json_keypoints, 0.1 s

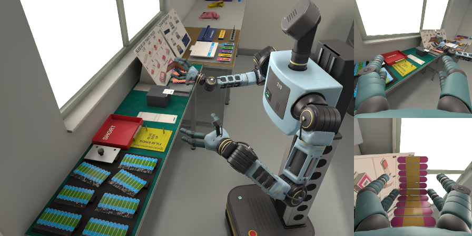R 473 -510 984, 81 -49 31, -19 28 94, 92, tips 19 -54 131, 19 54 131, -19 39 132, -19 -39 132. L 452 145 1060, 42 -90 -12, -90 -43 7, 112, tips 19 66 131, 19 -66 131, -19 -66 131, -19 66 131. Base. Camera 591 891 1675, -6 -80 -60, -99 11 -3
{"right": {"points": [375.1, -450.7, 945.9, 483.5, -525.4, 930.7, 461.8, -494.0, 1036.3], "thumb": [18.6, -54.2, 131.3], "index": [18.6, 54.4, 131.2], "middle": [-18.6, 39.1, 132.3], "ring": [-18.6, -38.8, 132.3]}, "left": {"points": [401.6, 253.1, 1075.0, 392.2, 116.8, 1065.3, 510.9, 173.0, 1055.5], "thumb": [18.6, 66.1, 131.0], "index": [18.6, -66.1, 131.0], "middle": [-18.6, -66.1, 131.0], "ring": [-18.6, 66.2, 131.0]}, "base": [0.0, 0.0, 0.000]}

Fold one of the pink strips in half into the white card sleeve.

{"right": {"points": [377.1, -448.0, 945.1, 497.0, -503.6, 934.6, 450.7, -508.5, 1037.3], "thumb": [18.6, -54.3, 131.3], "index": [18.6, 54.7, 131.2], "middle": [-18.6, 34.5, 132.2], "ring": [-18.6, -34.2, 132.2]}, "left": {"points": [401.4, 253.0, 1074.9, 391.9, 116.8, 1065.3, 510.7, 172.9, 1055.6]}, "base": [0.0, -0.1, 0.000]}
